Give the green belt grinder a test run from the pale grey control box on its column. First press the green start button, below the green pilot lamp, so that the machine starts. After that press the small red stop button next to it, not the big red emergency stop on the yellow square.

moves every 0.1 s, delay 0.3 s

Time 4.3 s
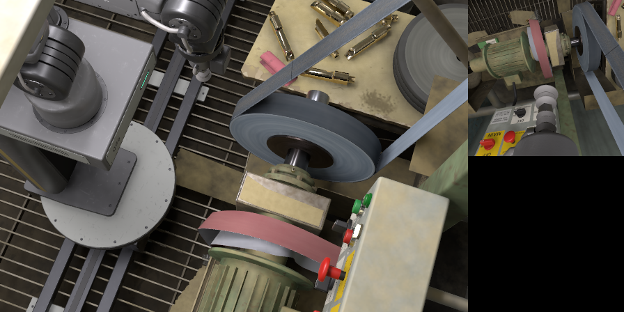C571 R493718362500600500535500594040e411678392

hold
R504503497498500497500
R510508493496500492500
R515513489494500488500
R519516486492500485500
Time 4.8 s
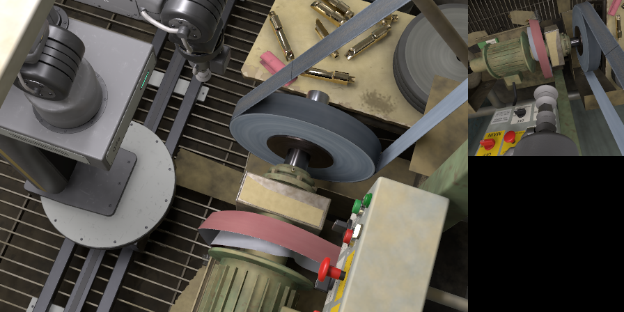C571 R494718362502600499535500594040e411678392

R521518484492500483500
R522520483491501483500
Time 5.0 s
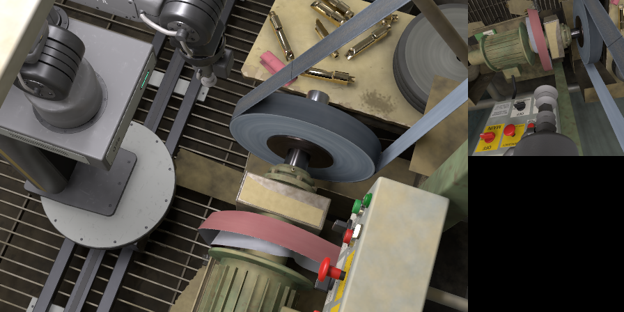C571 R496720360508600496535501594040e410678392

R522521482491501483500
R522521482492501482500
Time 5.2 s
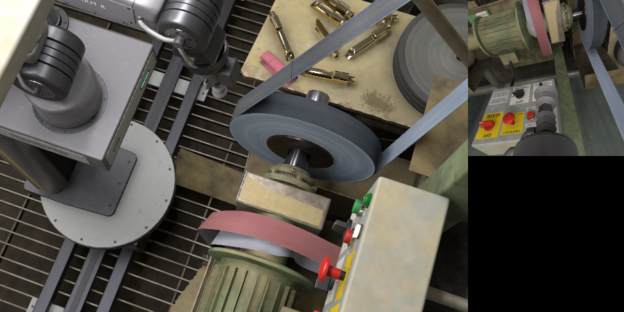C571 R501725356523597488535503594040e408679393

R522522482492501482500
R523523482492501482500
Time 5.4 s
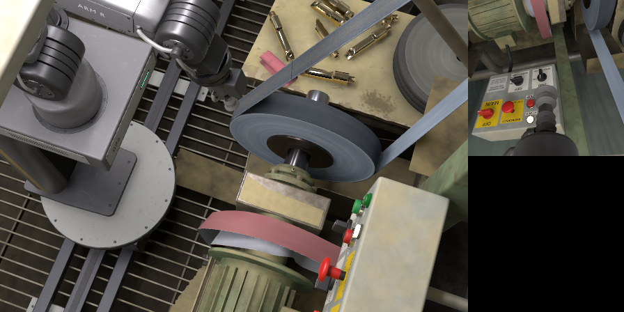C571 R506730351534592481536506593040e408679393

R523523481492501482500
R523522481493501482500
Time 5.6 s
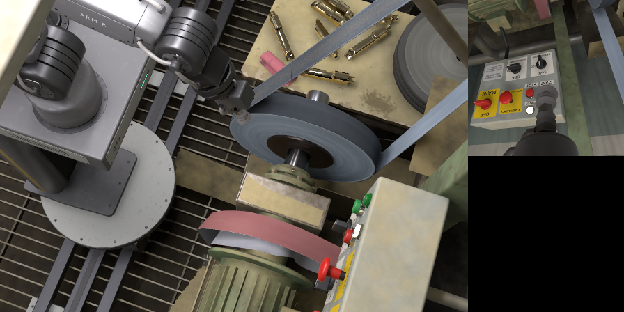C571 R511735347546585475538507592040e409679393

R523521482494501482500
R524521482494500482500
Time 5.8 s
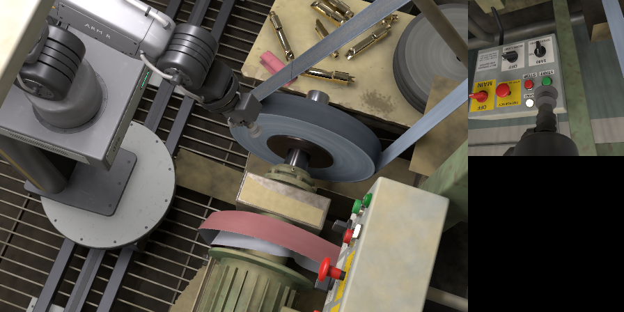C571 R516740343557576470539507592040e411678392

R524520482494500482500
R523519483494499481500
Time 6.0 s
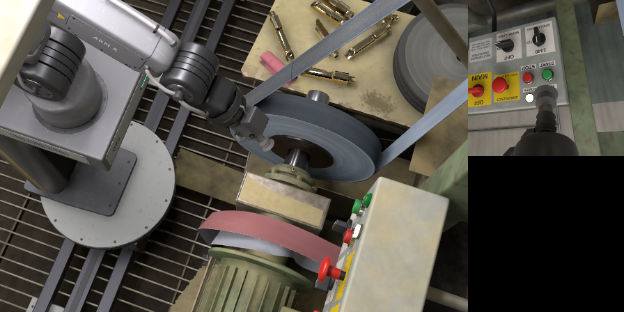C571 R521745339566567466541506591040e415678390

R523517484494498481500
R523515485495498482500
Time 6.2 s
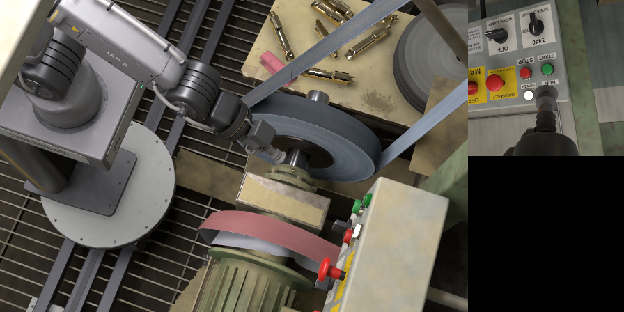C571 R525748336573558464541506591040e419678389

R524513485495498482500e539511479
R524511486495497481500e540515477
